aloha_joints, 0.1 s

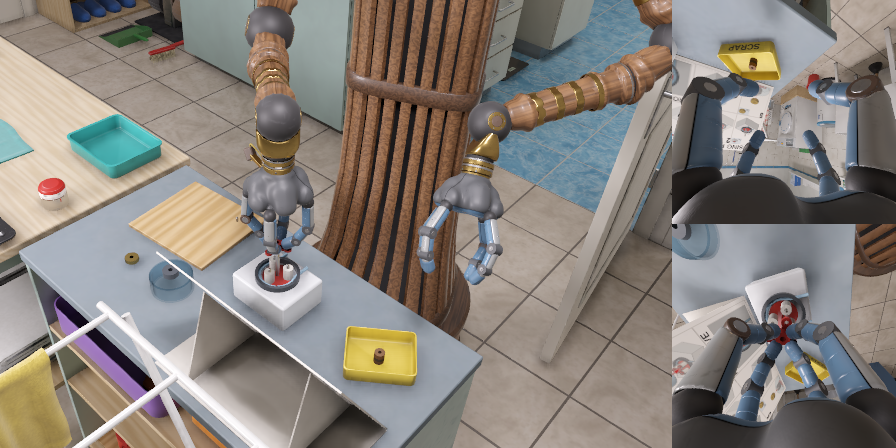R joints 22 20 -46 86 14 -100 -71, 641 -117 171, 0 0 -100, -10 100 0, 17, tips 0 -21 178, 18 0 179, -1 16 175, -18 0 179. L joints 75 50 -128 111 -1 -58 32, 621 223 190, 65 -3 -76, -59 62 -52, 99, tips 0 59 179, 60 0 179, 0 -60 179, -59 0 178. Torso joints 655. Camera 1584 241 1069, -74 -19 -64, -29 95 5
[1.316, 0.865, -2.240, 1.944, -0.012, -1.016, 0.559, 0.51, 0.000, 0.059, 0.179, 0.060, 0.000, 0.179, 0.000, -0.060, 0.179, -0.059, 0.000, 0.178, 0.390, 0.348, -0.807, 1.508, 0.252, -1.746, -1.235, 0.09, 0.000, -0.021, 0.178, 0.018, 0.000, 0.179, -0.001, 0.016, 0.175, -0.018, 0.000, 0.179, 0.655]

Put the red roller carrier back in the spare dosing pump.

[1.317, 0.865, -2.241, 1.945, -0.013, -1.016, 0.560, 0.51, 0.000, 0.059, 0.179, 0.060, 0.000, 0.179, 0.000, -0.060, 0.179, -0.059, 0.000, 0.178, 0.390, 0.345, -0.808, 1.506, 0.250, -1.741, -1.236, 0.01, 0.000, -0.015, 0.175, 0.006, -0.003, 0.172, -0.001, 0.012, 0.173, -0.007, -0.002, 0.173, 0.655]
